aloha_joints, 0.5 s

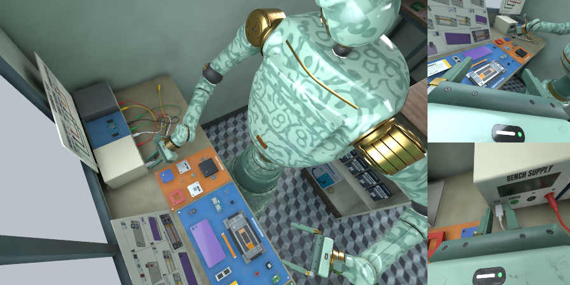R joints 16 28 -44 88 -6 -51 -101, 528 -219 48, 82 -4 -56, -4 -100 0, 27. L joints -46 40 25 111 -71 66 -114, 264 330 176, 54 -79 -29, -82 -58 3, 110. Torso joints 479. Base. Camera 536 181 961, -29 -34 -90, -84 54 7
[-0.797, 0.706, 0.431, 1.936, -1.241, 1.160, -1.996, 1.00, 0.288, 0.486, -0.770, 1.535, -0.102, -0.896, -1.765, 0.24, 0.479, 0.000, 0.000, 0.000]

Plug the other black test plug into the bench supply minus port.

[-0.798, 0.705, 0.432, 1.938, -1.241, 1.159, -1.996, 1.00, 0.296, 0.621, -0.818, 1.654, 0.002, -0.831, -1.848, 0.24, 0.479, 0.000, 0.000, 0.000]
